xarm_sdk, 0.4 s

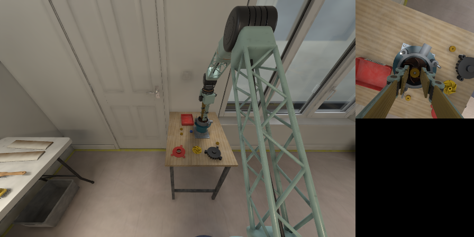R 916 -19 192, 0 0 -100, -98 -21 0, 34. Base. Camera 66 210 830, 79 0 -61, 0 -100 0
arm.set_servo_cartesian([915.6, -19.2, 191.5, 179.8, -0.1, -78.0])
arm.set_gripper_position(165)
base.move(0.0, 0.0, 0.0)

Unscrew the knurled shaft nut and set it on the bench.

arm.set_servo_cartesian([915.6, -19.3, 191.4, 179.8, -0.1, -103.1])
arm.set_gripper_position(74)
base.move(0.1, -0.2, 0.0)
